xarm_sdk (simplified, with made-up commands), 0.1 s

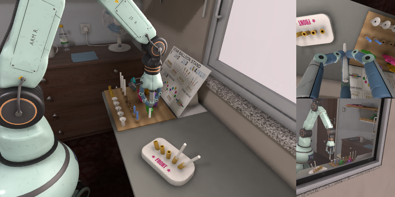R 371 -160 195, 0 2 -100, 72 70 1, 5, tips 0 -11 146, 8 4 146, -10 6 146. Base. Camera -148 -546 652, 66 51 -56, 62 -78 3
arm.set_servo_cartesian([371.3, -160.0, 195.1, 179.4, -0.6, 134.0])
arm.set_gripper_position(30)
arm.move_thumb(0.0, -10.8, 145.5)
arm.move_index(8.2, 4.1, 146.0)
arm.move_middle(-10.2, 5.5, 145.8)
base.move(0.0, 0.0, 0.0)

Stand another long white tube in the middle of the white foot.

arm.set_servo_cartesian([349.9, -207.2, 194.3, 180.0, -0.6, 136.6])
arm.set_gripper_position(0)
arm.move_thumb(0.0, -3.8, 142.5)
arm.move_index(-0.9, -0.8, 141.0)
arm.move_middle(-1.2, 0.5, 140.8)
